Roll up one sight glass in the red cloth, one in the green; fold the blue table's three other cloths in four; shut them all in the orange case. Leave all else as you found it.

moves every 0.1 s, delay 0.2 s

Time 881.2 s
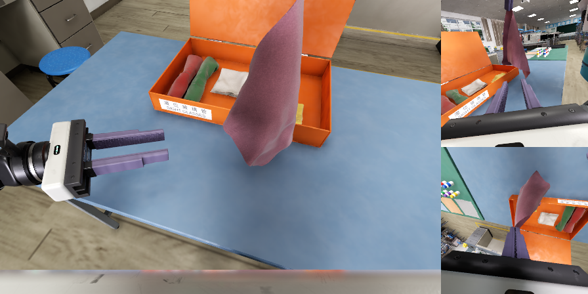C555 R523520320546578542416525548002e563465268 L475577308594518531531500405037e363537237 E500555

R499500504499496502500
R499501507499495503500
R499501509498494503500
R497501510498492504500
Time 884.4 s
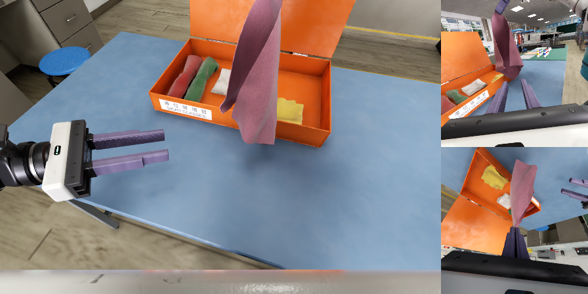C555 R518522330471568567408498462002e612488266 L475577308594517531531500405037e363537237 E500555

R499501497507490504500
R499501496507490504500
R499501496507490504500
R499501496506490503500
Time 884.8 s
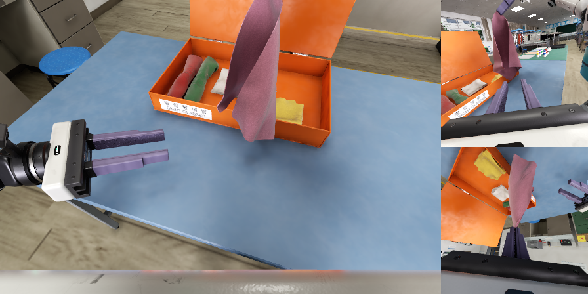C555 R518522329459559569413497451002e618493263 L475577308594518531531500405037e363537237 E500555

R499501496506491503500
R499501497506492503500
R500501498505494503500
R500501498503495502500
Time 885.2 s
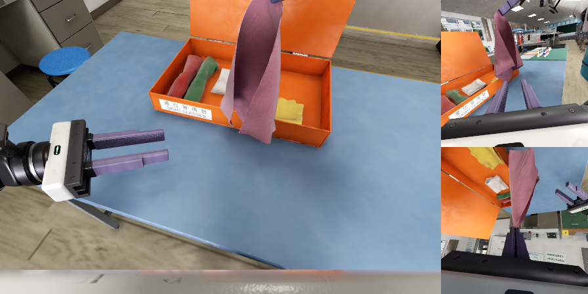C555 R517523327446550568421498438002e624502260 L475577308594518531531500405037e363537237 E500555

R499501498502496501500
R499500499501498501500
R500500500
hold
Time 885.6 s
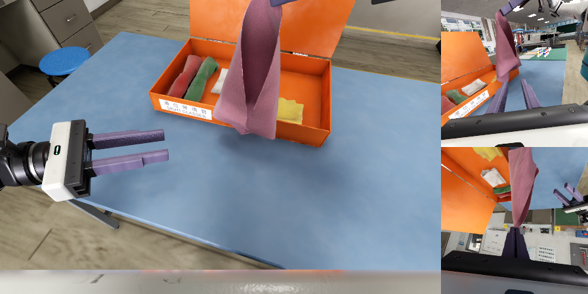C555 R517523326439544566427500432002e628507257 L475577308594518531531500405037e363537237 E500555

hold
hold
hold
hold
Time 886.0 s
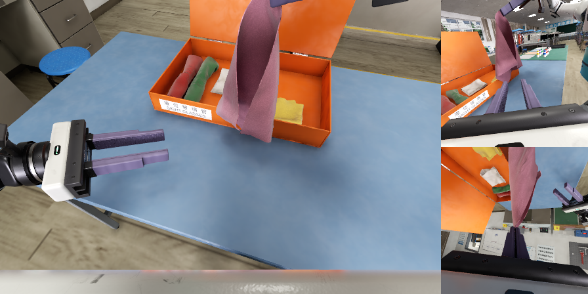C555 R517523326439544566427499432002e628507257 L475577308594518531531500405037e363537237 E500555

hold
hold
hold
hold
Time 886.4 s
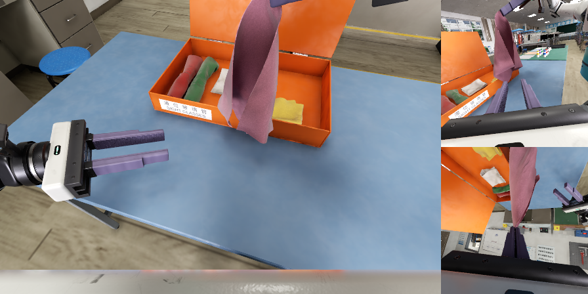C555 R517523326439544566427499432002e628507257 L475577308594518531531500405037e363537237 E500555

hold
hold
hold
hold
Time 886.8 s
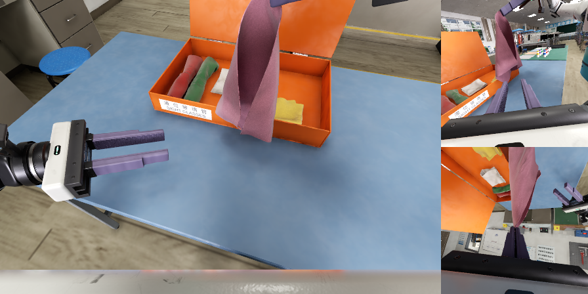C555 R517523326439544566427499432002e628507257 L475577308594518531531500405037e363537237 E500555

hold
hold
hold
hold
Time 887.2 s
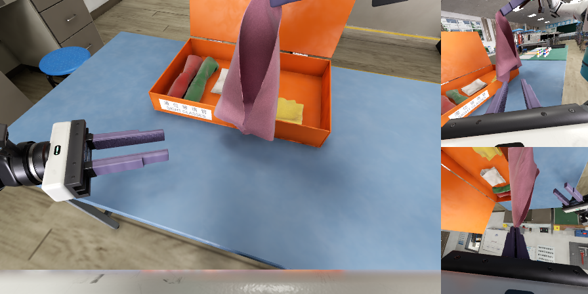C555 R517523326439544566427499432002e628507257 L475577308594518531531500405037e363537237 E500555

hold
hold
hold
hold
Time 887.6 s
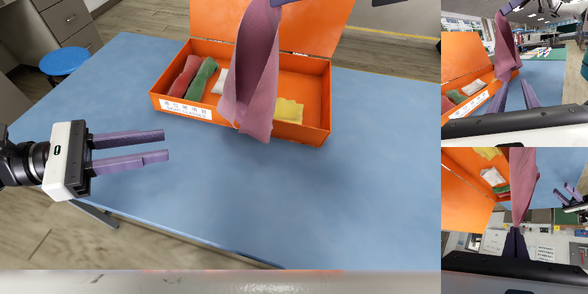C555 R517523326439544566427499432002e628507257 L475577308594518531531500405037e363537237 E500555

hold
hold
hold
hold
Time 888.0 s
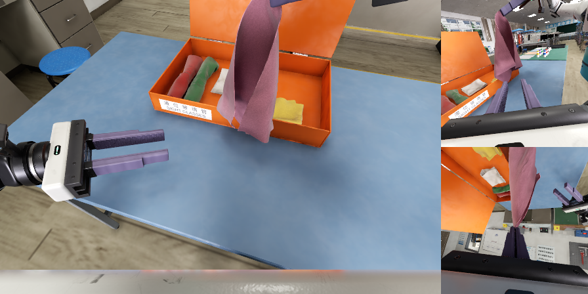C555 R517523326439544566427499432002e628507257 L475577308594518531531500405037e363537237 E500555

hold
hold
hold
hold
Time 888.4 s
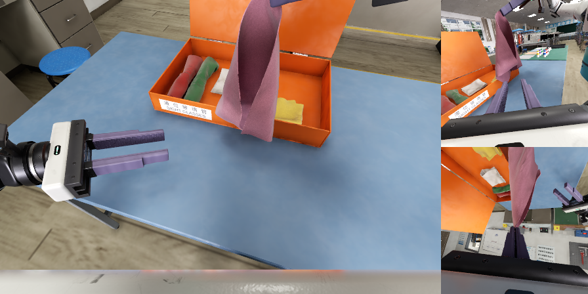C555 R517523326439544566427499432002e628507257 L475577308594518531531500405037e363537237 E500555

hold
hold
hold
hold
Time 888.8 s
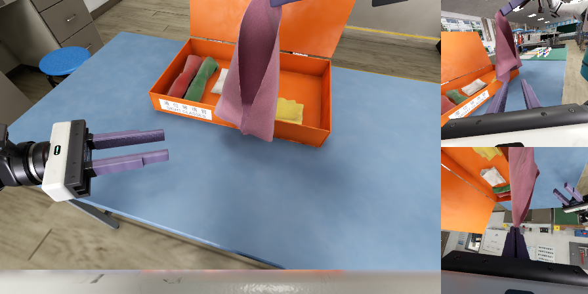C555 R517523326439544566427499432002e628507257 L475577308594518531531500405037e363537237 E500555

hold
hold
hold
hold
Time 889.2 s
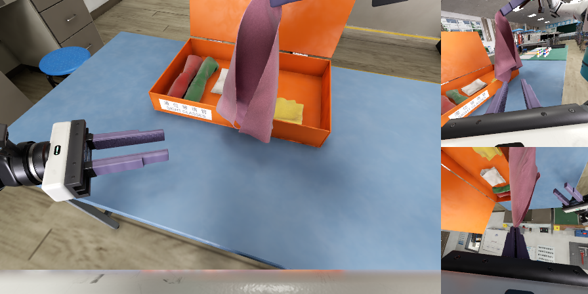C555 R517523326439544566427499432002e628507257 L475577308594518531531500405037e363537237 E500555

hold
hold
hold
hold
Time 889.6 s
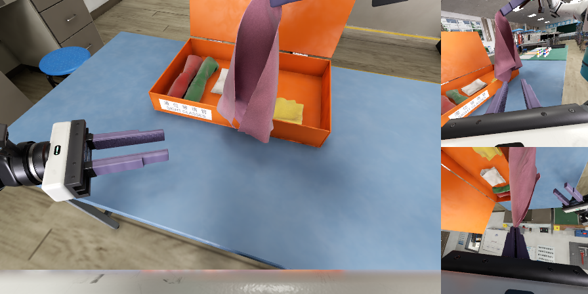C555 R517523326439544566427499432002e628507257 L475577308594518531531500405037e363537237 E500555

hold
hold
hold
hold
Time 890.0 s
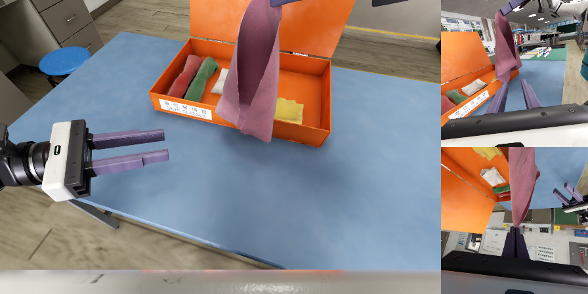C555 R517523326439544566427499432002e628507257 L475577308594518531531500405037e363537237 E500555

hold
hold
L503501501500502498495
L506502502501503496490
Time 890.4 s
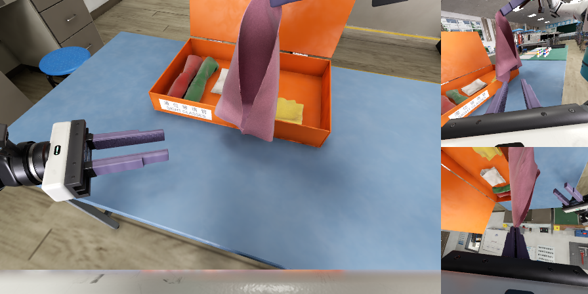C555 R517523326439544566427499432002e628507257 L475577308594518531531500405037e363537237 E500555

L511504504502505493500
L517506504502507491496
L521507506502509489500
R500500500501499500500 L523508507502510487500
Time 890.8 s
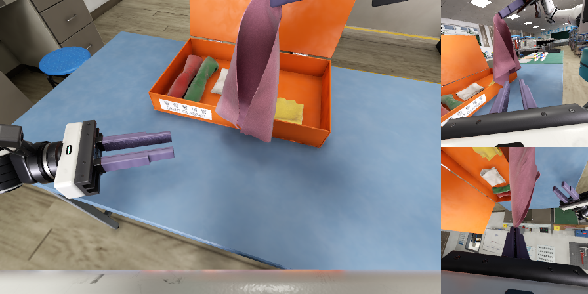C555 R517523326439544566427499432002e628507257 L480579309597508523524499403023e365543245 E500555

L523508506502510487500e520530535
R500500500500500500500 L523507505502508489497e521526531
L522504505502506492500
L520502505501504495500
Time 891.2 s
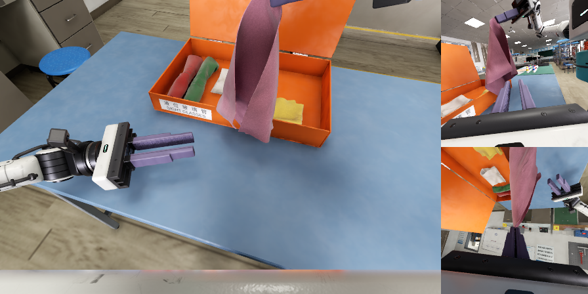C555 R517523326438544566427500432002e628508257 L488582311599491510510499401020e371553257 E500555

L518499504501502498500
L517498503
L517497503
L518497503
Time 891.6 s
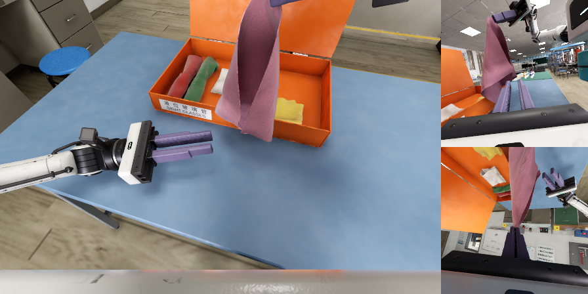C555 R517523326439544566427500432002e628507257 L498582313599484505505501400020e379561266 E500555

L516498503
L513498503
L509498502
L505499501
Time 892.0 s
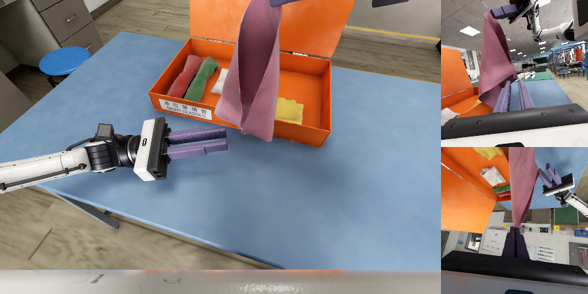C555 R517523326439544566427500432002e628507257 L504581314599484505505500400020e382563269 E500555

L502500500
L501500500
hold
hold
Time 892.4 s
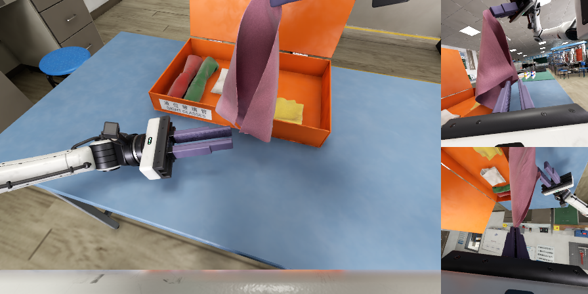C555 R517523326439544566427500432002e628507257 L506581315599484505505500400020e383564270 E500555

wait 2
L501500500
hold
L503499501
L505499501
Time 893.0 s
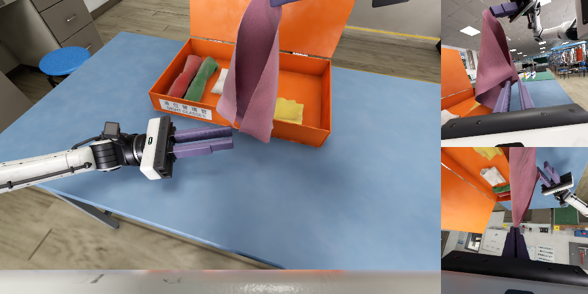C555 R517523326439544566427500432002e628507257 L506581315599484505505500400020e383564270 E500555

L506498502
L506498502e503499505
L507498502e504499506
L507498501499500500500e504500504
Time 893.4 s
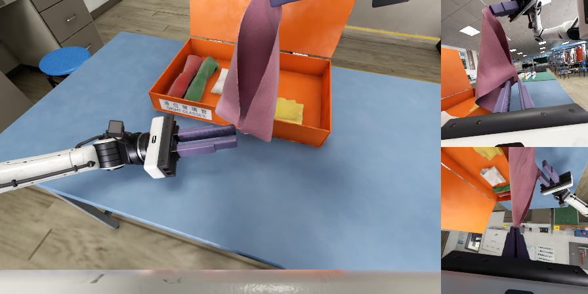C555 R517523326439544566427500432002e628507257 L509580316599484505505500400020e385564272 E500555

L506498501e503501503
L505499501e503501503
L504499501
L502499501
